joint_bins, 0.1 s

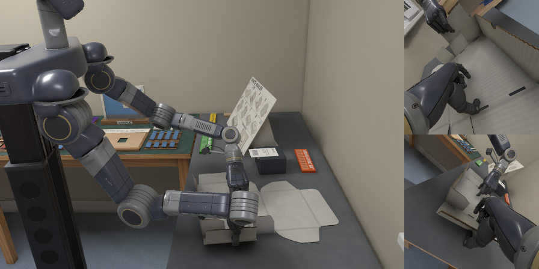R joints 7 32 20 66 33 -110 -101, 482 -210 64, 1 13 -99, 6 99 13, 29, tips 16 17 107, 16 78 108, 6 44 74, -9 40 66, -21 39 59. L joints 19 50 -68 50 83 -65 -76, 523 36 10, 1 -1 -100, 3 100 -1, 40, tips 15 -9 116, 15 -85 118, 6 -43 74, -10 -40 66, -21 -39 60. Torso joints 599. Base. Camera 353 -1031 749, 6 91 -40, 100 -9 -5

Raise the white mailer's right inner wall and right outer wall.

127 127 130 126 133 130 127 76 128 128 128 128 128 128 128 128 128 128 128 128 128 128 128 128 128 128 128 128 128 128 66 128 128 128 128 128 128 128 128 128 128 128 128 128 128 128 128 128 128 128
